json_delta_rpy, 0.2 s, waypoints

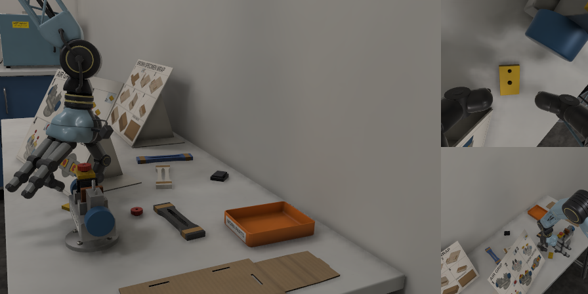R 620 170 53, -10 -11 -99, -63 -76 15, 49, tips 0 -38 158, 30 124 157, 0 35 161, -30 123 159. Base. Camera 883 -764 399, 6 96 -26, 100 -6 2

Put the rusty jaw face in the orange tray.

{"arm": {"position": {"x": 2.1, "y": -4.8, "z": 60.3}, "rotation": {"roll": 0.8, "pitch": -0.4, "yaw": -5.3}, "thumb": {"thumb_x": 0.0, "thumb_y": 0.9, "thumb_z": 0.0}, "index": {"index_x": 0.0, "index_y": -0.2, "index_z": 0.3}, "middle": {"middle_x": 0.0, "middle_y": -0.6, "middle_z": -0.1}, "ring": {"ring_x": 0.0, "ring_y": 0.7, "ring_z": -0.7}}, "base": {"forward": -0.1, "left": 0.0, "turn_left": 0.0}}
